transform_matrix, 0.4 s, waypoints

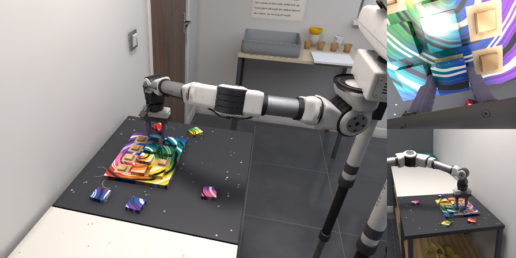R 892 -110 54, 0 0 -100, 100 1 0, 49. Base. Camera 529 919 749, 17 -83 -52, -98 -22 3
matrix: -0.013 1.000 -0.002 0.892 1.000 0.013 -0.002 -0.110 -0.002 -0.002 -1.000 0.054; gripper: 0.049
base: 0.000 0.000 0.000

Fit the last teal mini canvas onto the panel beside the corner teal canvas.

matrix: -0.005 1.000 -0.002 0.892 1.000 0.005 -0.003 -0.109 -0.003 -0.002 -1.000 0.038; gripper: 0.048
